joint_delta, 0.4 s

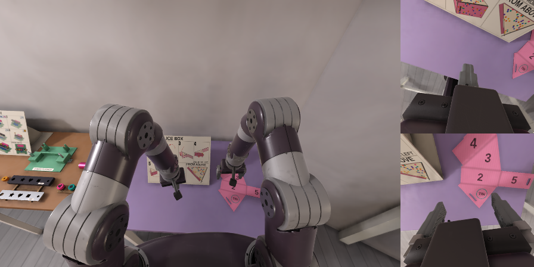R joints -5 30 21 113 0 10 6, 415 -161 166, 10 1 -100, -2 -100 -1, 94. L joints -19 20 28 117 1 7 25, 370 82 183, 12 -4 -99, 13 -99 6, 0. Torso joints 778. Base. Camera 23 -5 882, 68 -4 -73, -5 -100 0

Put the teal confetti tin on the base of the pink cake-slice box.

R541594480376507492460500 L398316810354508426667501 B500500500
